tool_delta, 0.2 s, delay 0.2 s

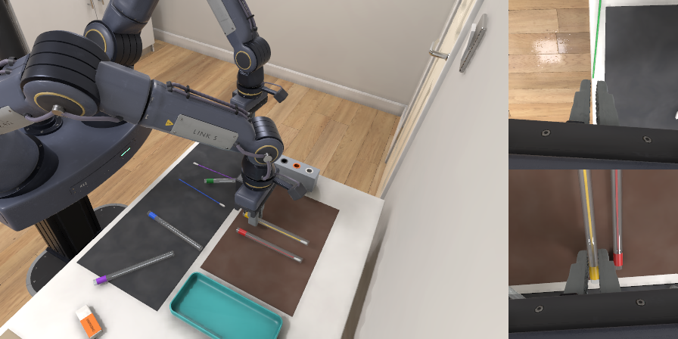R 42 615 474, 2 100 1, -47 1 -88, 11. L 19 593 761, 0 100 0, -56 0 -83, 6. Camera 651, 5 70 71, 100 -6 0

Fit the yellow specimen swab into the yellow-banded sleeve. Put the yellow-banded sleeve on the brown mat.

R501501524498502499515 L500500500500500500502
